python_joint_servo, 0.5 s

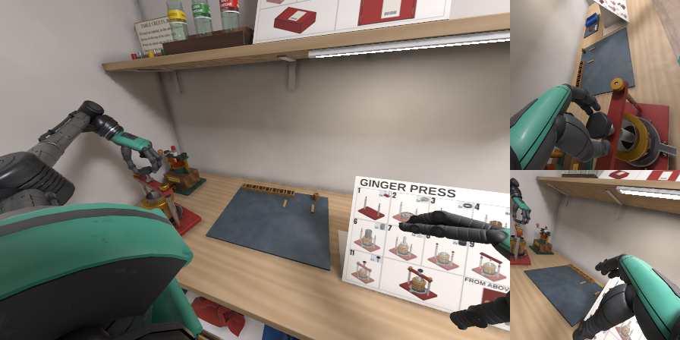R joints 66 65 -61 131 106 -29 -3, 374 1 272, -4 64 -77, 49 68 54, 96, tips 15 -12 123, 21 106 124, 4 106 125, -13 107 122, -28 104 102. L joints 86 106 -67 46 119 -106 -90, 179 727 258, 0 0 -100, -78 62 0, 50, tips 15 -14 125, 24 -79 126, 6 -80 126, -10 -41 58, -22 -41 53. Torso joints 294. Base. Head 46 26. Camera 98 66 526, 59 64 -48, 71 -70 -5
right.servo_j([1.143, 1.129, -1.058, 2.284, 1.856, -0.505, -0.054])
right.gripper.move(0.096)
right.move_thumb(0.015, -0.012, 0.123)
right.move_index(0.021, 0.106, 0.124)
right.move_middle(0.004, 0.106, 0.125)
right.move_ring(-0.013, 0.107, 0.122)
right.move_little(-0.028, 0.104, 0.102)
left.servo_j([1.501, 1.858, -1.161, 0.800, 2.075, -1.848, -1.564])
left.gripper.move(0.050)
left.move_thumb(0.015, -0.014, 0.125)
left.move_index(0.024, -0.079, 0.126)
left.move_middle(0.006, -0.080, 0.126)
left.move_ring(-0.010, -0.041, 0.058)
left.move_little(-0.022, -0.041, 0.053)
torso.move(0.294)
base.move(0.000, 0.000, 0.000)
head.move(0.799, 0.452)

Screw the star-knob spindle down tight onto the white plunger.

right.servo_j([1.142, 1.130, -1.057, 2.284, 1.858, -0.505, -0.057])
left.servo_j([1.548, 2.108, -1.280, 1.187, 2.102, -1.462, -1.048])
left.move_index(0.023, -0.079, 0.126)
left.move_middle(0.006, -0.080, 0.125)
left.move_ring(-0.010, -0.040, 0.063)
left.move_little(-0.021, -0.039, 0.059)
head.move(0.797, 0.450)
